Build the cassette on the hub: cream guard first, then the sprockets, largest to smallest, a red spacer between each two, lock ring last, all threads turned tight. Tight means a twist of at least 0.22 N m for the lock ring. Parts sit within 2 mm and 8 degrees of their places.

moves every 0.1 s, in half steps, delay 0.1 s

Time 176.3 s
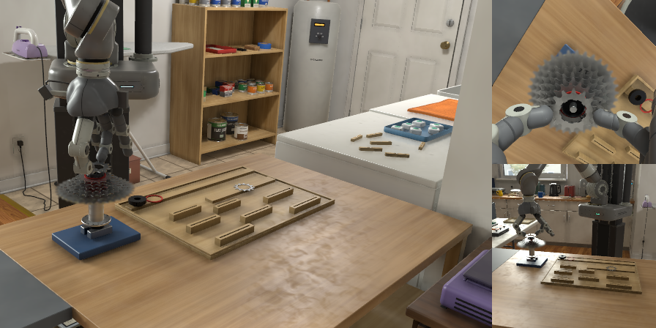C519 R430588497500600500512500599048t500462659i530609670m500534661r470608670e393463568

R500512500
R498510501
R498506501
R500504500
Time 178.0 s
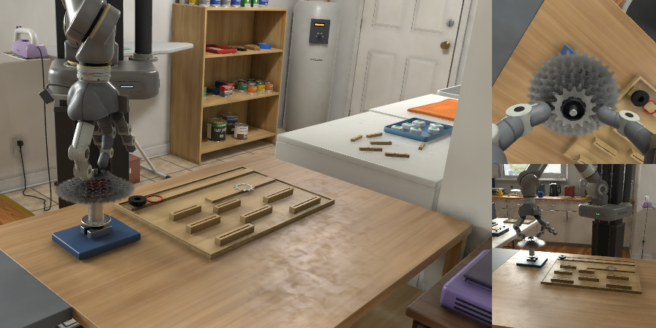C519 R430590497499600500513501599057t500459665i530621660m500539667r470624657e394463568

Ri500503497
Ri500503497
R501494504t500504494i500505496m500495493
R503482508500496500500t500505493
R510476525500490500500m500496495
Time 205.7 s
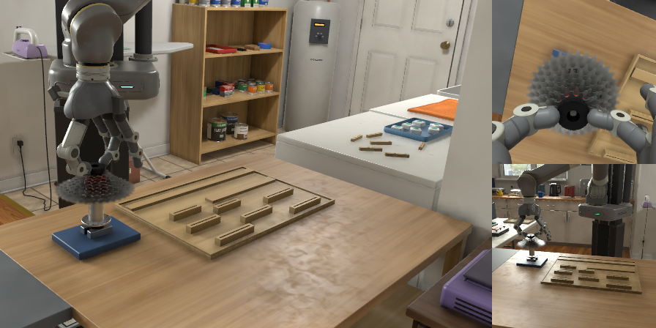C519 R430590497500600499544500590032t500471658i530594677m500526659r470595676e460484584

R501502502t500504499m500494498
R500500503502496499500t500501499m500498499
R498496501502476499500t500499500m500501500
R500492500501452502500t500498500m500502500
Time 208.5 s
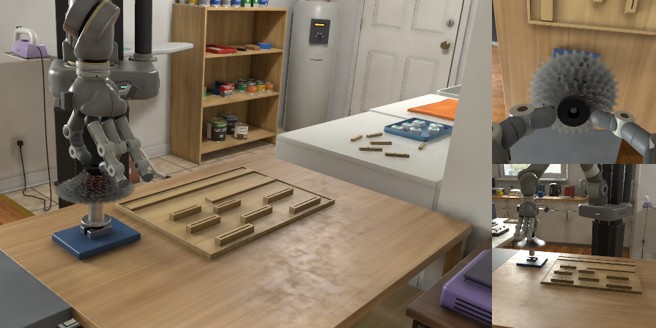C519 R430588496500600499576500435041t500466658i530619662m500531660r470624657e411461574

R500500500502398499500i500503497
R500500500500400500500i500503497
R498500501500400500500
R500500503500398500500i500505496
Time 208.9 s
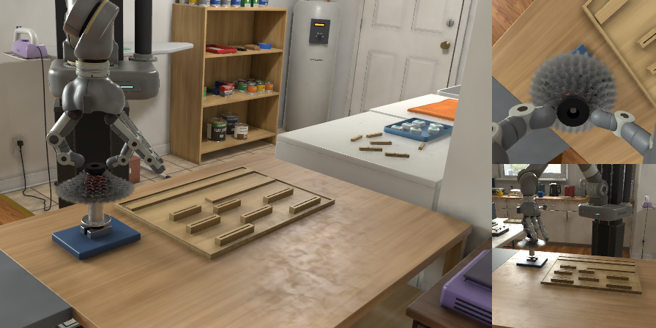C519 R431588497500600500599500517041t500466658i530616664m500531660r470624657e404461572

R498500501500398500500
R500500500500398500500
R500500500500398500500i500505496r500500499
R498498501500402500500i500504496e479502495
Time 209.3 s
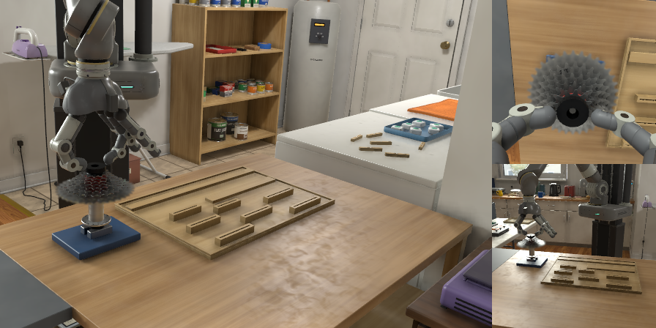C519 R431588497500600500558500582041t500466658i530621661m500531660r470624657e398462570

R498498501500418500500r500501499
R500500500500440500500i500504496
R500502500500468500500i500503497
hold
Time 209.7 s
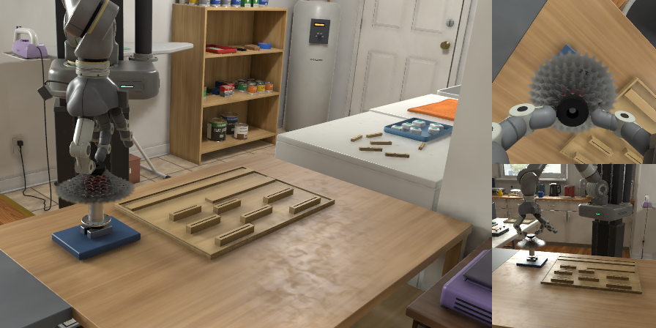C519 R430588497500600500509500600041t500466658i530621661m500531660r470625656e393462569

hold
Ri500503497
hold
Rt500506500i500505495m500495500
hold
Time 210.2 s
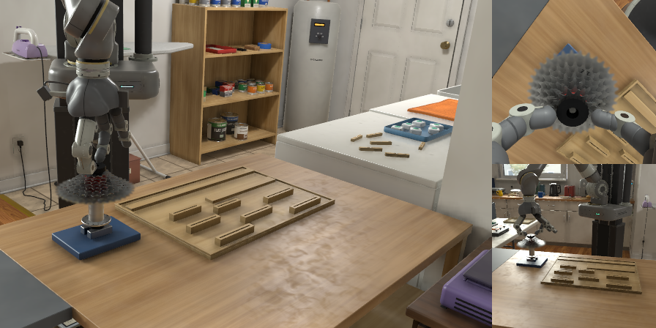C519 R430588497500600500504500600041t500466658i530619662m500531660r470625656e393462569

hold
Rt500499500m500495500
Rt500500499i500505495m500499499r500499501
Rt500503498i500503497m500495498r500495504
Rt500506497i500499501m500492496r500493506
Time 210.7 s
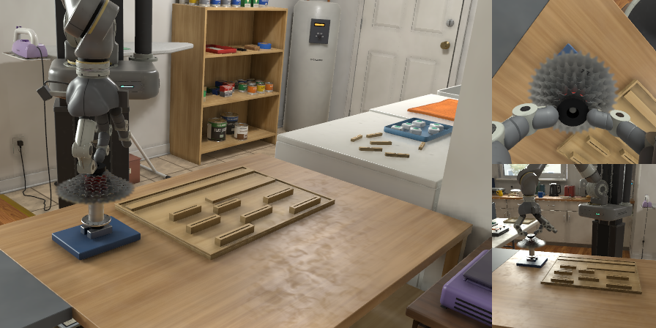C519 R430588497500600500505500600033t500469658i530619662m500526660r470625657e393462569

Ri500495504m500491496r500493506
R500500500500512500500t500508497i500494505m500489496r500492506
R500500500500534500500i500493505r500492506
R500500500500562500500i500494504r500492506
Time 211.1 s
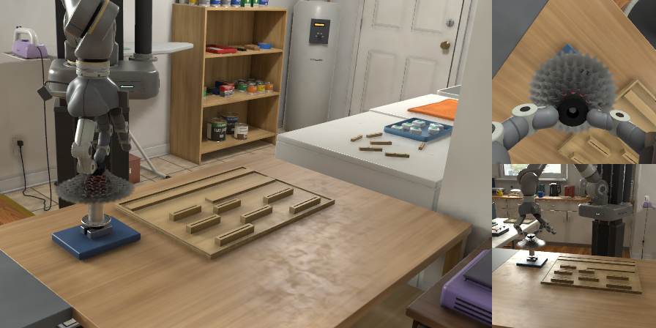C519 R430588497500600500508500600033t500469658i530615665m500525659r470617663e393462569

R500500500500586500500r500492505
R500500500500598500500r500492505
R500500500500602500500i500502498r500492505
R500500500500602500500r500492505
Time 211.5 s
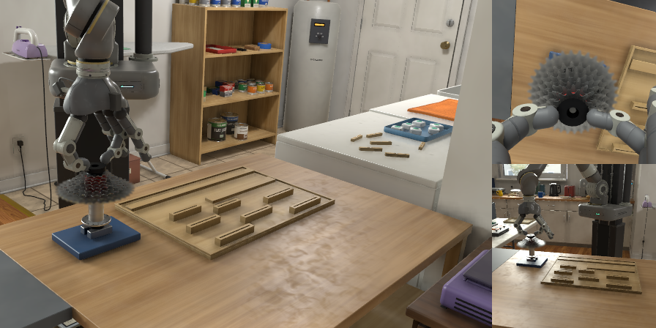C519 R431588497500600500563500578032t500470658i530605672m500525660r470607670e398461570

R500500500500602500500r500493504
R500502500500602500500
R500502500500602500500
R499502498500604500500
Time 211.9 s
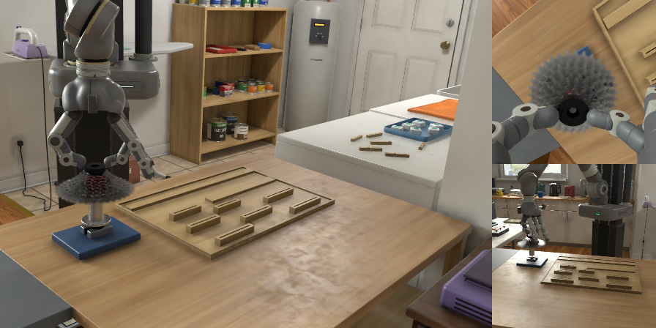C519 R431588496500600500599500511032t500470658i530602674m500526660r470599675e404461572

R497502500500604500500
R497502500500602500500r500498500
R497502500500602500500
R498502501501602502500t500507497r500498501
